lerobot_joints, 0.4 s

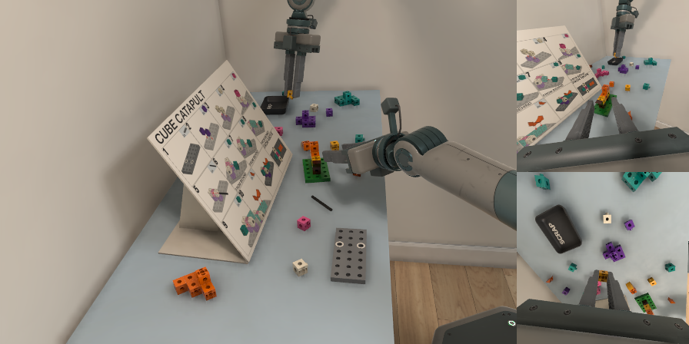R joints -4 92 -45 84 -59 33 -61, 370 -706 105, 22 16 -96, -54 84 2, 19. L joints 25 2 -78 88 -151 25 -5, 398 -333 97, 18 -89 -41, -98 -19 0, 42. Torso joints 878. Base. Camera 763 465 584, -19 -84 -51, -96 28 -10
{"right_j1.pos": -3.5, "right_j2.pos": 92.1, "right_j3.pos": -45.3, "right_j4.pos": 84.1, "right_j5.pos": -58.8, "right_j6.pos": 32.7, "right_j7.pos": -60.7, "right_grip.pos": 15, "left_j1.pos": 25.3, "left_j2.pos": 2.5, "left_j3.pos": -77.7, "left_j4.pos": 87.8, "left_j5.pos": -150.7, "left_j6.pos": 25.1, "left_j7.pos": -4.6, "left_grip.pos": 33, "t1.pos": 877.9, "forward.pos": 0.0, "left.pos": 0.0, "turn_left.pos": 0.0}

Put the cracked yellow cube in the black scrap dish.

{"right_j1.pos": 8.8, "right_j2.pos": 79.7, "right_j3.pos": -39.4, "right_j4.pos": 59.3, "right_j5.pos": -77.6, "right_j6.pos": 54.2, "right_j7.pos": -45.2, "right_grip.pos": 7, "left_j1.pos": 25.3, "left_j2.pos": 2.5, "left_j3.pos": -77.7, "left_j4.pos": 87.7, "left_j5.pos": -150.7, "left_j6.pos": 25.0, "left_j7.pos": -4.6, "left_grip.pos": 33, "t1.pos": 877.8, "forward.pos": -0.1, "left.pos": 0.0, "turn_left.pos": 0.0}
